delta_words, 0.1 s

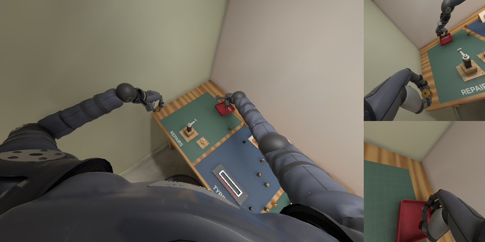R 313 692 537, 7 100 -1, 13 0 99, 0, tips 18 37 106, 20 52 108, 6 44 65, -10 42 57, -22 41 52. L -134 540 397, 0 100 0, -64 0 -77, 16, tips 15 -29 124, 24 -59 125, 6 -61 126, -10 -43 56, -22 -41 51. Base. Head 12 60. Camera 734, 0 86 50, 100 0 0

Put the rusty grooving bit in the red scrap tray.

R down 19 tipaway 0 open 1t501503499i500497498m500500501r500500500l501499500 L right 0 close 15t501483495i499507498m499509497r500500500l500500501 B500500500
